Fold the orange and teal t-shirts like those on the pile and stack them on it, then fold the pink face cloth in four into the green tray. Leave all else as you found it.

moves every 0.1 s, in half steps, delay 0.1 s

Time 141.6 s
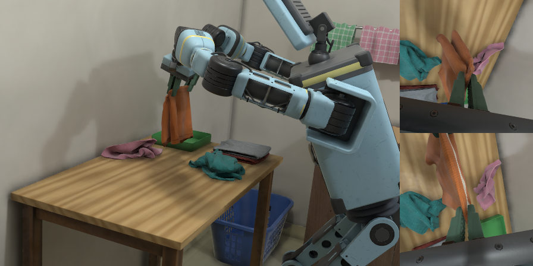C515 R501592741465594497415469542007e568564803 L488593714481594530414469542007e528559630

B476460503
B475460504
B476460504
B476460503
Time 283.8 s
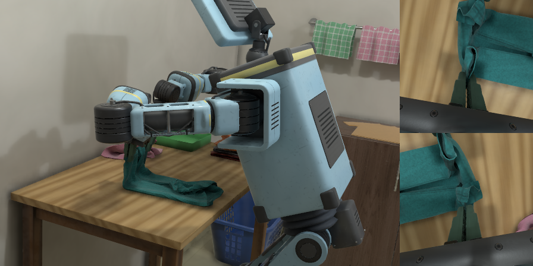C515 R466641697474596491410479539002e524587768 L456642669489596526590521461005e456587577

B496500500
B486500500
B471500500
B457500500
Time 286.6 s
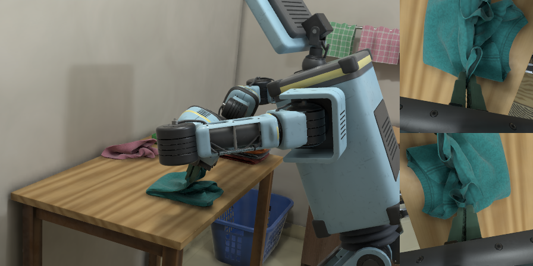C515 R520647675461592496414465538002e566592751 L509649646477592531586534463005e497593556

R528522488504498508500e498512496 L526522490504500510500
R520522490e496510494 L520522492
R518522492502500504500e498514494 L518522492502500504500
R518522492 L518522492502500504500
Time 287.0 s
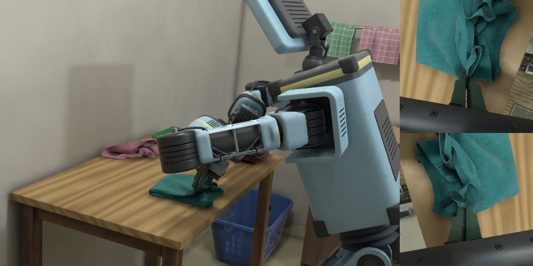C515 R525652673457590498416461536002e565595750 L514654644472590533584539463005e498597555

R518522492502500504500 L518520492502500506500
R516520492502500504500 L516520492502500504500
R510512496 L510512496
R502504498500500502500
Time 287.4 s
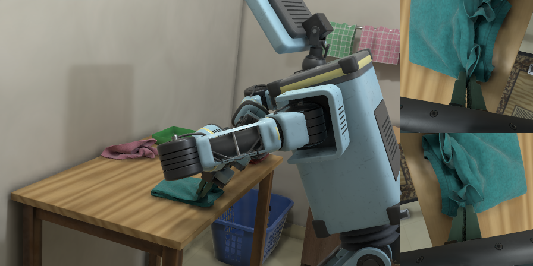C515 R528656672455589499417458536002e565598749 L517657643470589534583542464005e499601555

R500500500
hold
L500500500500500502500
hold
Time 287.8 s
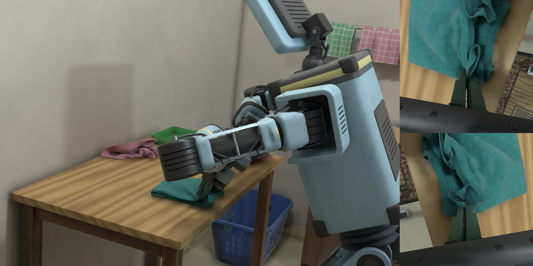C515 R528656672454589499417458536002e565598749 L517657643470589534583542464005e499601555

hold
hold
R502500500500500500510 L502500500500500500510
R504500498500500500508 L504500498500500500506
R506502498 L504502498
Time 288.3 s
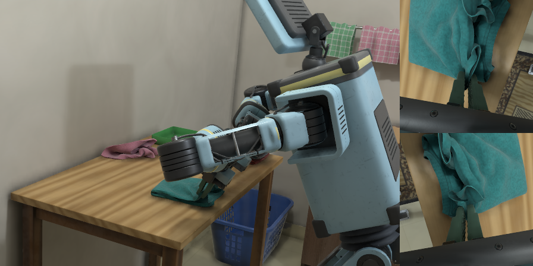C515 R528656672454589499417458536012e565598749 L517657643469589534583542464015e499601555

R506502498500500500506 L504502498500500500505
R504500498 L504500498
R504500498500500500505 L504500498500500500507e498494502
R504500498 L504500498
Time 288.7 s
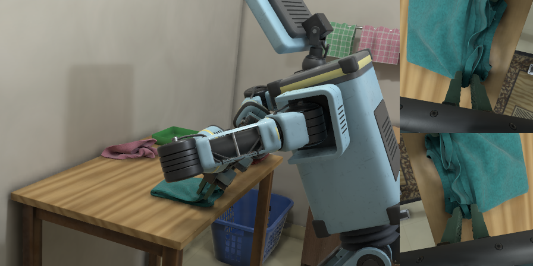C515 R530656671454589499417458536021e565599749 L518657642470589534583542464021e499601555

R506500498 L506500498
R508500496500500498500 L508500496498500498500
R510498494498500496503 L510498496498500494503
R510496494498500494500 L510496496498500494500
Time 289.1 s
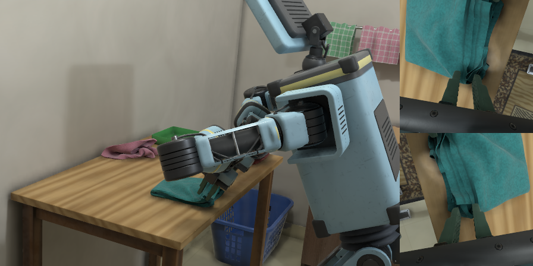C515 R531656671455589499417459536024e565599748 L520657642470590533584541464025e499600555

R510496496498500494500 L512496494498500494500
R510496496498500494500 L512496496498500494500
R512494496496500492505 L510494496496500492505
R508482496494500486500 L508482496492500486500
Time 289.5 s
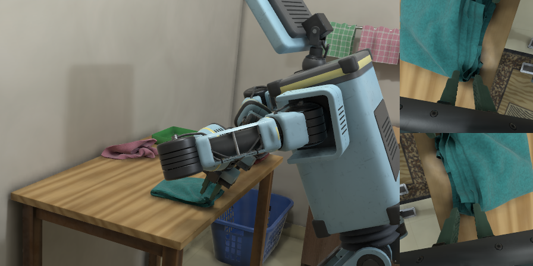C515 R533655670459591497415463537029e565599748 L522656641475591532585536463030e499600555

R504466498490500478504 L504466498490500478504
R502458500488500472500 L504458498490500472500
R498460502488500472504 L500460500490500472504
R478472510490500480500 L478470510490500478500
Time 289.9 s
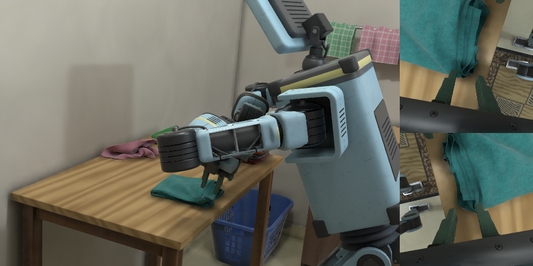C515 R535648669476596490410481539037e566594751 L523649640491596525590519461038e498593555

R456482520494500486504 L456482520492500486504
R446488526494500488500e500484504 L446488524496500488500e494482512
R442488526494500490504 L444488524496500488504
R444488526496500490500 L444486522496500488500
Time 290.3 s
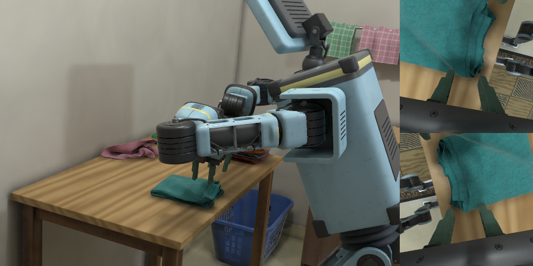C515 R525644673487598485408494540045e566591752 L514645644502598520592506460046e496589558

R448488524496500490500 L448486522496500490500
R468494514 L468492514
R490498504
R500500500500500500500 L500500500500500500500
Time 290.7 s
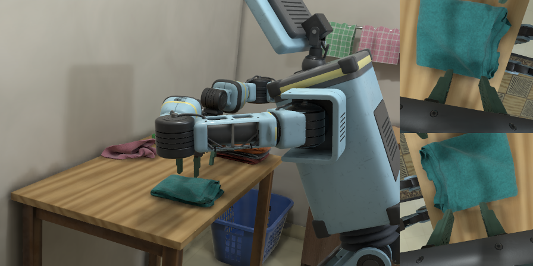C515 R516642677492598482408500540045e565590751 L505643648508598518592500460046e495588561

hold
hold
hold
hold
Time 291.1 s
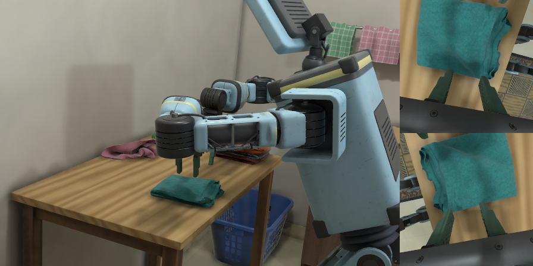C515 R516642677493598482408500540045e565590751 L505643648508598518592500460046e495588561

R468510512498500498500 L472510512500500496500
R436520524494500494500 L444520526500500492500
R420526530492500492500 L430526534500500490500
R424526530492500494500 L434524532500500490500
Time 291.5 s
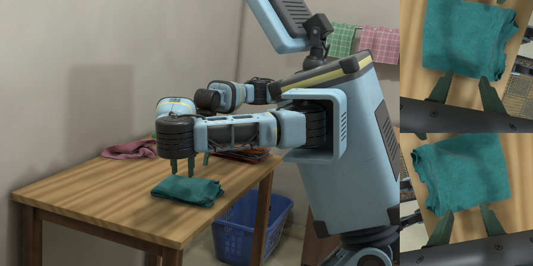C515 R508645680496598479408504540045e563593748 L498646652512598518592496460046e495591565

R442530524496500496500 L448530524500500492500
R458534518498500496500 L460534516500500494500
R466540516e486512478 L466538514498500496500
R468538514498500498500e488510478 L468536514
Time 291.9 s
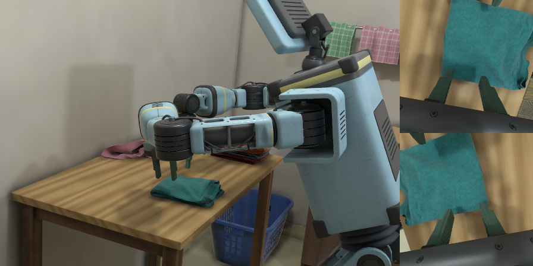C515 R496651685500597476409510539045e559596742 L486652657518597517591491460046e494595573

R480522510 L480522510
L494506502500500500500
hold
hold
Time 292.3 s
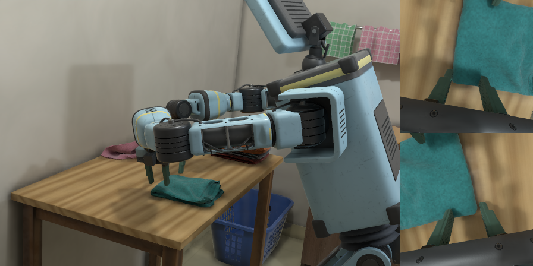C515 R492655686500597475409510539045e558597741 L483656658518597516591489460046e494596575

R498518496 L494518500
R496534494 L488534502
R498528494 L492528500
hold
